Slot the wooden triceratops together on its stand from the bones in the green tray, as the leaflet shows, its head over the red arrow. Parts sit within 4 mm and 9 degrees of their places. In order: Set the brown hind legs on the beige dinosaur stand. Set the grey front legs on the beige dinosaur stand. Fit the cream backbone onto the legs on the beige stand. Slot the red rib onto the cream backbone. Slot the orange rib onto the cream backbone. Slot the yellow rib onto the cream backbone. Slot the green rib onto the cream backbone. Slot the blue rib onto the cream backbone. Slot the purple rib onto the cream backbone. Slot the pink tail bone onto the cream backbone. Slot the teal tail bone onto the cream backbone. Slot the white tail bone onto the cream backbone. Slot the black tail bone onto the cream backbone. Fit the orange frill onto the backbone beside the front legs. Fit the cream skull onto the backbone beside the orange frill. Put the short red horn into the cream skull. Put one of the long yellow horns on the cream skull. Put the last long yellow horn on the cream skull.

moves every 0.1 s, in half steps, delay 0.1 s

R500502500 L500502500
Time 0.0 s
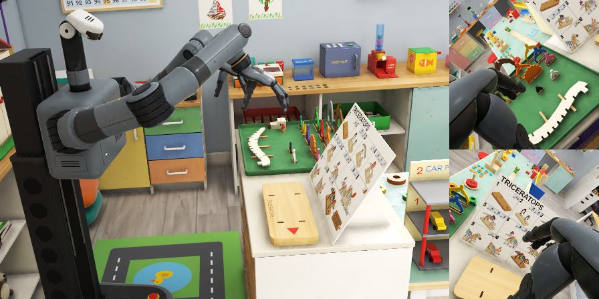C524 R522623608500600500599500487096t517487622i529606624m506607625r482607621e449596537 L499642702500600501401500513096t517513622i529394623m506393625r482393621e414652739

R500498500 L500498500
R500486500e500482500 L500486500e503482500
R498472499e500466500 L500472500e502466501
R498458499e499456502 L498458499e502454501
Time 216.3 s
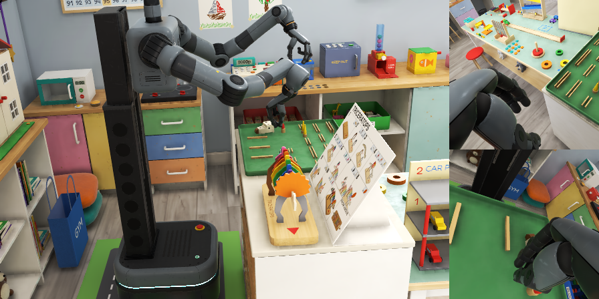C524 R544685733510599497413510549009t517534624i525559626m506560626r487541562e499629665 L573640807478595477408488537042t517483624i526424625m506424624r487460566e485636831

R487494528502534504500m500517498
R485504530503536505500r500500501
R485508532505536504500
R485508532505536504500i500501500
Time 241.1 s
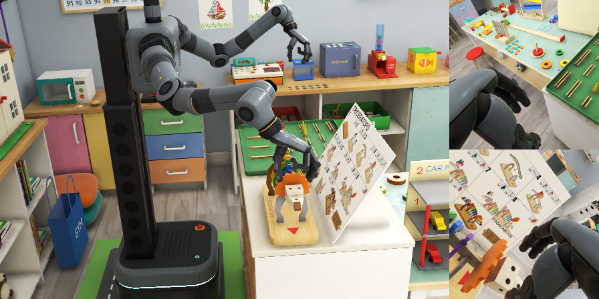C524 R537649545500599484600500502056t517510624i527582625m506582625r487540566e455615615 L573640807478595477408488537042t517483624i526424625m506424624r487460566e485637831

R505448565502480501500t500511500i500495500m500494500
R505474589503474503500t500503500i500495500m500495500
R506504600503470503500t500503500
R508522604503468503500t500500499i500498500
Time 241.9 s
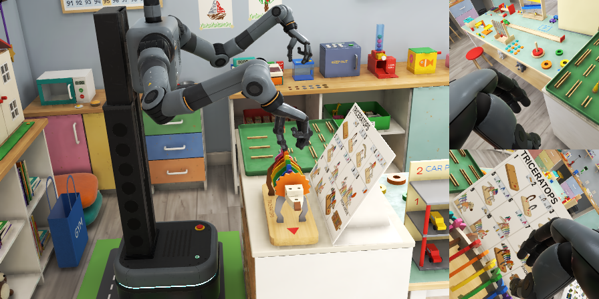C524 R540645582503599487592502540029t517524623i526569624m506569624r487540566e442625615 L573640807478595477408488537042t517483624i526424625m506424624r487460566e485636831

R510524606506468502500i500501500
R508524604505468504500t500498501
R508524604505468504500m500501500
R508524604504468501500
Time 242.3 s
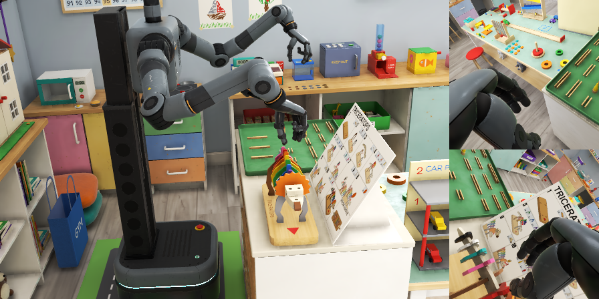C524 R541649605504599489580503560031t517523624i526570624m506570625r487540567e442630617 L573640807478595477408488537042t517483624i526424625m506424624r487460566e485636831

R510522606504468501500
R508522604503468503500
R509522603503468503500
R509522603504468501500
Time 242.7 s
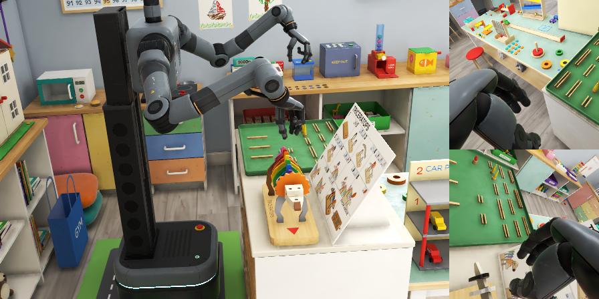C524 R543653627505600492563503578031t517523624i526570624m506571625r487540567e445633620 L573639807478595477408488537042t517483624i526424625m506424624r487460566e485636831

R508522604505470504500
R508520604503470503500
R508520604504468501500
R508522604504468501500
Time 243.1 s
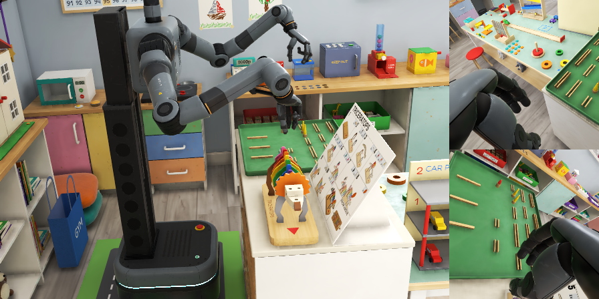C524 R545657650504600495543502590031t517523624i526570624m506571625r487540567e452636623 L573640807478595477408488537042t517483624i526424625m506424624r487460566e485636831

R509522603503468503500
R509522603503468503500
R509522603503470503500
R509522603504470501500
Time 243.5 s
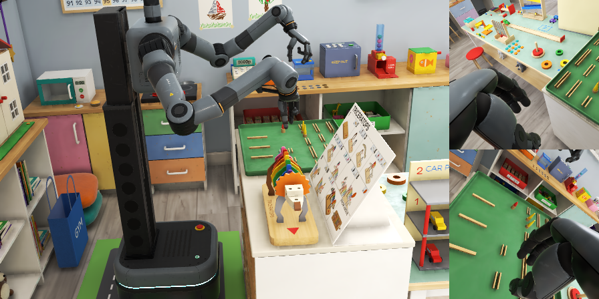C524 R546662673503600498520501598031t517523624i526570624m506571625r487540567e462639629 L573640807478595477408488537042t517483624i526424625m506424624r487460566e485636831

R509522603504470501500
R508522604504468501500
R509520603503468503500
R509520603503470503500
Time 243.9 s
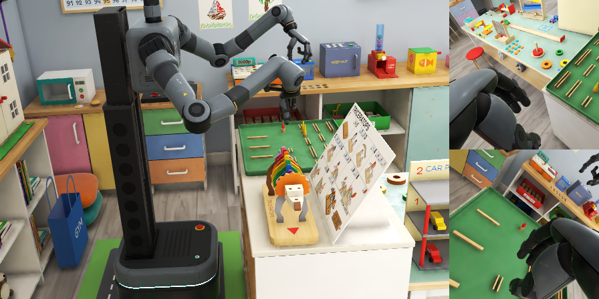C524 R548666695501600501497499600031t517523624i526570624m506571625r487540567e474641639 L573639807478595477408488537042t517483624i526424625m506424624r487460566e485636831

R508522604503470500500
R508522604503470500500
R509520603503468503500
R508520604503468503500
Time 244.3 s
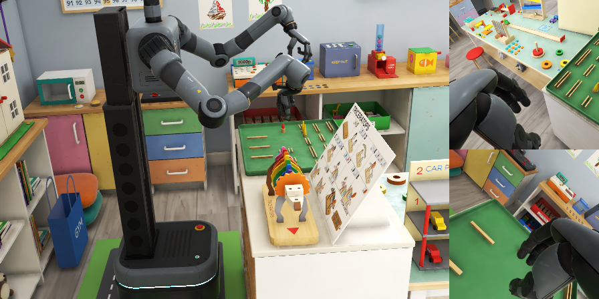C524 R550670718499600503474497597031t517523624i526570624m506571625r487540567e486640653 L573640807478595477408488537042t517483624i526424625m506424624r487460566e485636831

R508524604504470501500
R508530599503472500500
R508536589503474500500
R506544558503482500500
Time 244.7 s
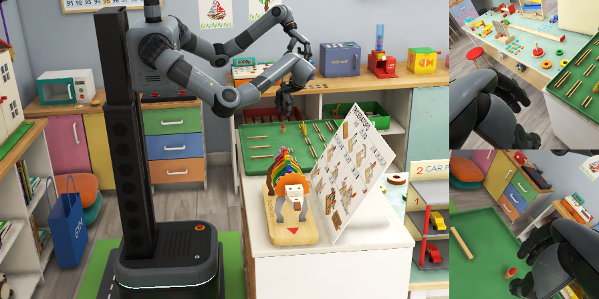C524 R551675738497600504455495589031t517523624i526570624m506571625r487540567e494638667 L573640807478595477408488537042t517483624i526424625m506424624r487460566e485636831

R502546525
R499530504501498498500
R500512500
R500502497 L500502497
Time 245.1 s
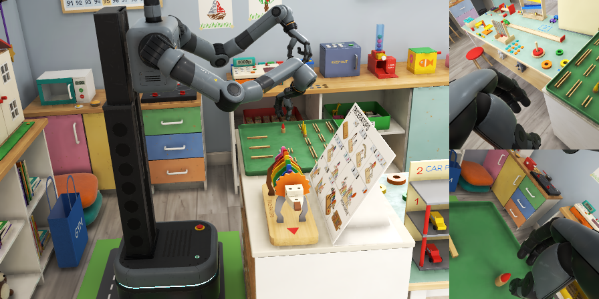C524 R551683746496600505447494585031t517523624i526570624m506571625r487540567e496637676 L573640807478595477408488537042t517483624i526424625m506424624r487460566e485636831

R500502500 L500502500
R500504500t500504500i500498500m500497500
R500520500t500506500i500496500m500495500
R500534500m500495500
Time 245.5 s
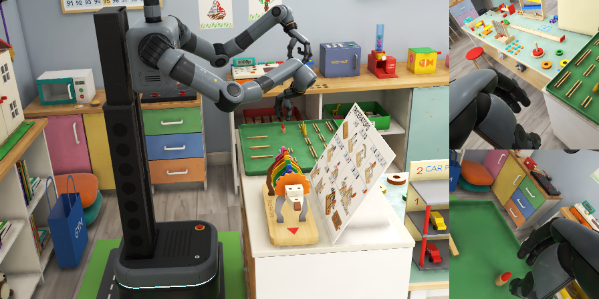C524 R552684746497600505448494585028t517525624i526569624m506569625r487540567e496638676 L573640807478595477408488537042t517483624i526424625m506424624r487460566e485636831

R500540500t500505500i500496500m500495500
R500536500t500504500i500496500m500495500
R500530500t500504500i500496500m500495500
R500520500t500505500i500496500m500495500
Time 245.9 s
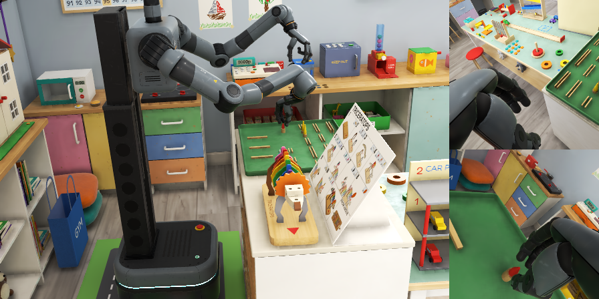C524 R552691746496600505448493585016t517531624i525564624m506563625r487540567e495639678 L573640807478595477408488537042t517483624i526424625m506424624r487460566e485636831

R500510500t500505500i500496500m500495500
R500504500t500505500i500496500m500495500
Rt500505500i500495500m500494500
R500502500t500500499i500501500m500494500
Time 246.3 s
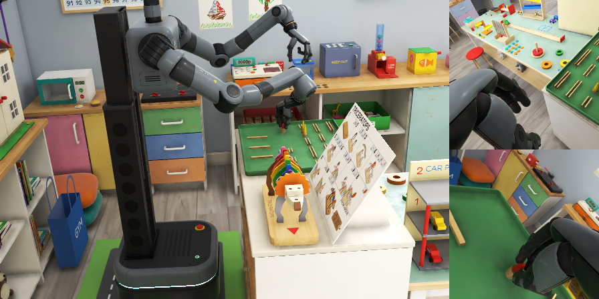C524 R551693746496600505448494585007t517535624i525561625m506557625r487540567e495639678 L573640807478595477408488537042t517483624i526424625m506424624r487460566e485636831

Rt500503499i500498499m500499499
Rt501508497i500496498m500499498r500500498
Rt501513496i499493498m500498497r500500497
Rt502514496i499492498m500496498
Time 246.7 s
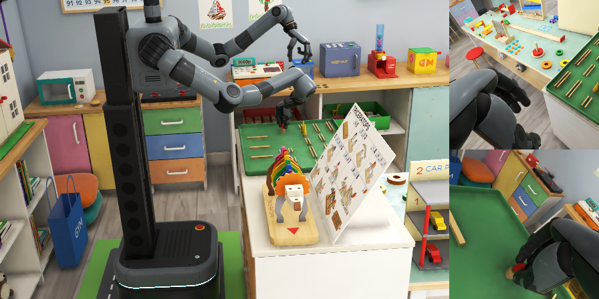C524 R552693745496600505448494585004t516537623i525561625m506553623r487540566e495639678 L573640807478595477408488537042t517483624i526424625m506424624r487460566e485636831

Rt502512497r500500497
R499500502r500500497
R499490502i499491497
R499476502t503511496r500500497
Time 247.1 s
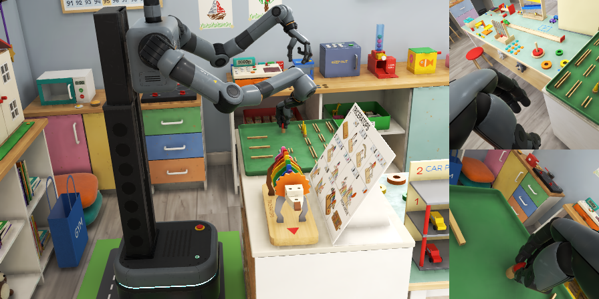C524 R552693745496600505448494585000t516539623i525561625m506550622r487540563e495639678 L573640807478595477408488537042t517483624i526424625m506424624r487460566e485636831

R500462500
R500456500
R500458500r500501497
R500466500499500502500
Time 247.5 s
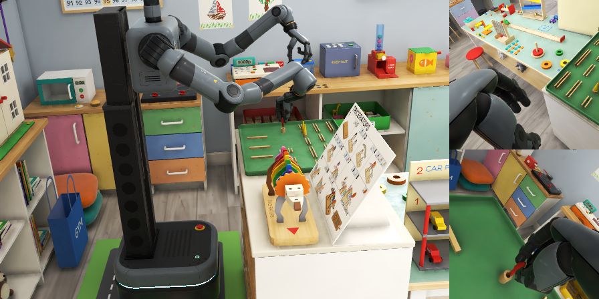C524 R551685746497600505448494585000t516539623i525561625m506550622r487540560e495638676 L573639807478595477408488537042t517483624i526424625m506424624r487460566e485636831

R501482498
hold
Rt504510497r500501499
hold
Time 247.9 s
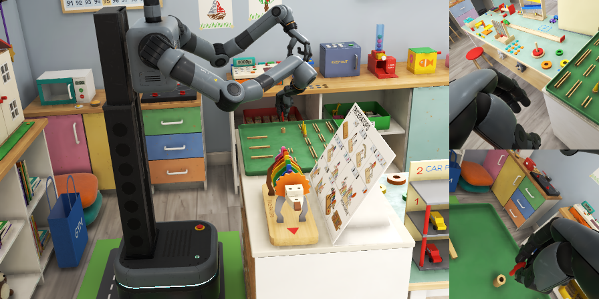C524 R552681745496600505448494585000t516539623i525561625m506550622r487541557e496637675 L573640807478595477408488537042t517483624i526424625m506424624r487460566e485636831

R498500496500502500500
R497496473500510500500
R496490446500518500500
R494484424503524500500
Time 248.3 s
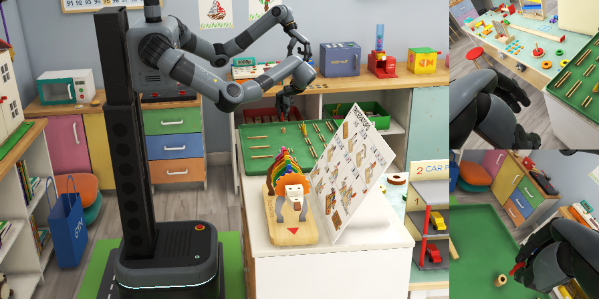C524 R551680743496600505450494587000t517539623i525561625m506550622r486542557e495638673 L573640807478595476408488537042t517483624i526424625m506424624r487460566e485636831

R490480410503530500500
R489478399500534500500 L500502497
R491478397500534500500 L499502502
R492478396502534501500e446500422 L499502502
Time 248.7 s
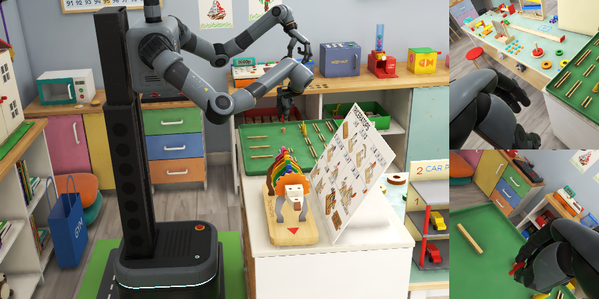C524 R550675725498600507470493595000t517539623i525561625m506550622r486542557e486643656 L573640806478595477408488537042t517483624i526424625m506424624r487460566e485636831

R492478396502534501500
R489476396502534501500
R489476396502534501500
R490476394500534500500
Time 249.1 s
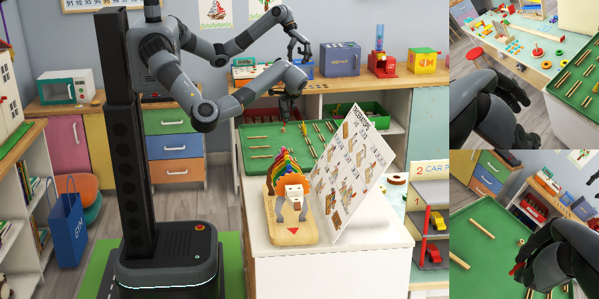C524 R548669699500600508499492600000t517539623i525561625m506550622r486542557e470642637 L573640807478595477408488537042t517483624i526424625m506424624r487460566e485636831

R490478394500534500500
R491478397502536501500
R492478396502536501500
R492476396500534500500
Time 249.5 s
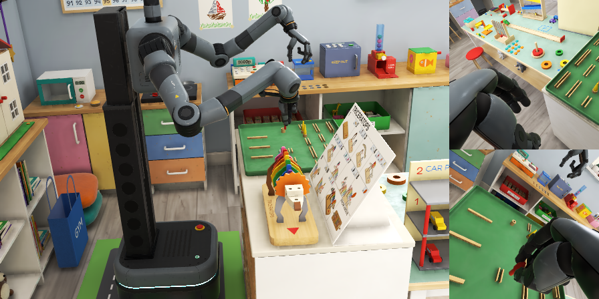C524 R547664679502600509522491597000t517539623i525561625m506550622r486542557e460641630 L573640807478595476408488537042t517483624i526424625m506424624r487460566e485636831

R491476397500534500500
R489478396500534500500
R490478394500534500500
R492476396502536501500
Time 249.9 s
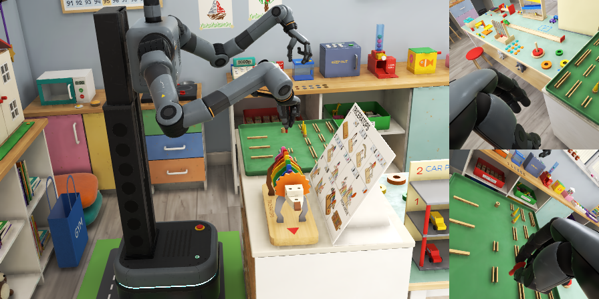C524 R545659657505600509546490588000t517539623i525561625m506550622r486542557e449638623 L573640807478595476408488537042t517483624i526424625m506424624r487460566e485636831

R491476397502536501500
R491478397500534500500
R489478396500534500500
R491476397500534500500
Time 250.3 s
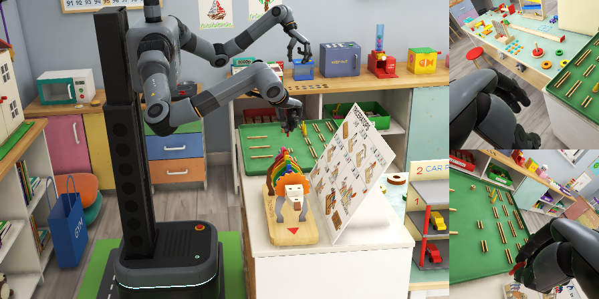C524 R543653631507599508570489571000t517539623i525561625m506550622r486542557e440634619 L573640807478595477408488537042t517483624i526424625m506424624r487460566e485636831

R491476397500534500500
R492476396500536500500
R490478394499536502500
R491476397500534500500t503510497i499490497
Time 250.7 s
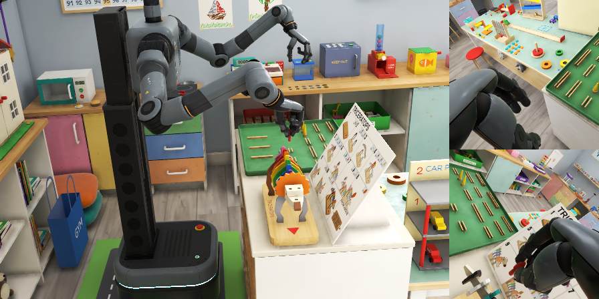C524 R541647608509599507586489550000t517539623i525561625m506550622r486542557e438630617 L573640807478595477408488537042t517483624i526424625m506424624r487460566e485636831

R491476397500534500500
R491476397500536500500
R492476396500536500500
R492476396500536500500
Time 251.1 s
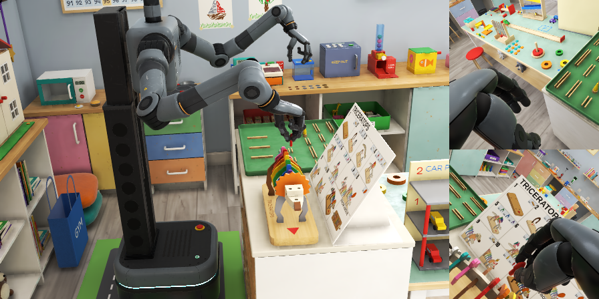C524 R539642586510599506596489526000t517539623i525561625m506550622r486542557e439625615 L573640807478595477408488537042t517483624i526424625m506424624r487460566e485637831

R491476397500536500500
R491476397498534499500
R492476396498534499500
R492476396500536500500
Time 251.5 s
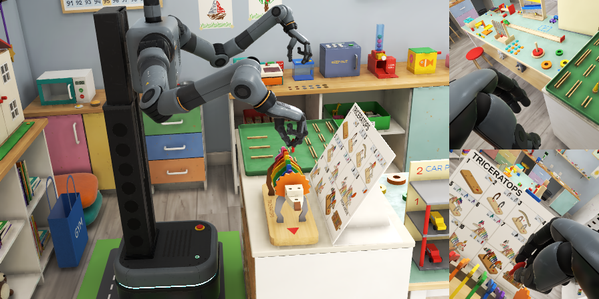C524 R538636564511599504599489500000t517539623i525561625m506550622r486542557e444618613 L573640807478595477408488537042t517483624i526424625m506424624r487460566e485637831

R492480398499536502500
R493494404499532502500
R495514414498530499500
R495540438498522499500
